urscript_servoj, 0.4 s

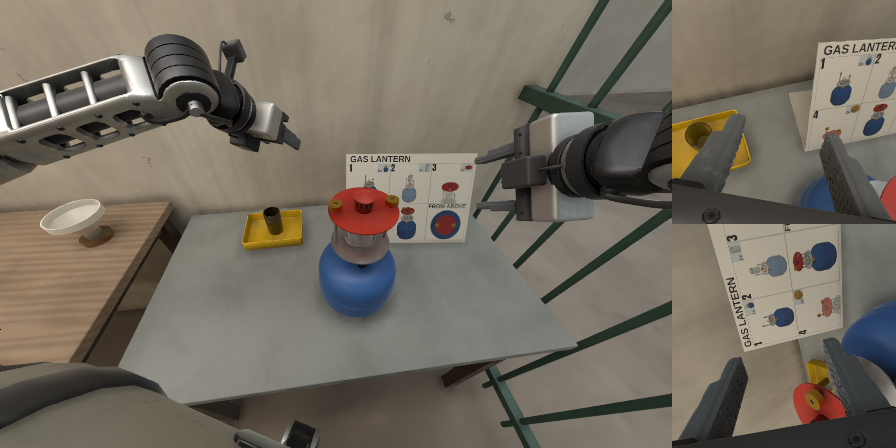R joints 112 54 -100 130 -117 60 153, 466 -117 410, 68 30 -67, -61 -27 -75, 60. L joints 86 69 -73 124 -122 71 53, 507 259 410, 75 -6 -66, -9 -100 0, 59. Torso joints 455. Base. Head 17 45. Camera 118 23 610, 68 20 -71, 29 -96 0
servoj([1.9497, 0.9434, -1.7509, 2.2680, -2.0487, 1.0460, 2.6740]) # right
rq_move(116) # right
servoj([1.5021, 1.1990, -1.2698, 2.1595, -2.1206, 1.2376, 0.9260]) # left
rq_move(117) # left
set_torso([0.455])
set_base([0.000, 0.000, 0.0000])
set_head([0.2929, 0.7841])

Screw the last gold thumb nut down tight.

halt
